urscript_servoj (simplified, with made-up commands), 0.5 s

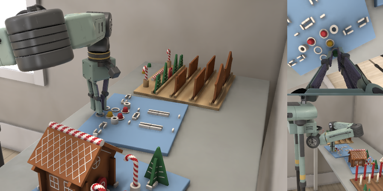R joints 25 106 -86 136 -76 82 135, 466 231 46, 0 0 -100, -42 -91 0, 14. Torso joints 618. Base. Camera 910 -547 474, -33 85 -40, 93 38 3
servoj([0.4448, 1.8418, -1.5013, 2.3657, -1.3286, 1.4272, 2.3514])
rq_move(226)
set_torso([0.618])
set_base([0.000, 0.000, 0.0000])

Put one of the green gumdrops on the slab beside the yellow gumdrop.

servoj([0.4404, 1.8340, -1.5263, 2.3698, -1.3520, 1.4148, 2.3566])
rq_move(230)
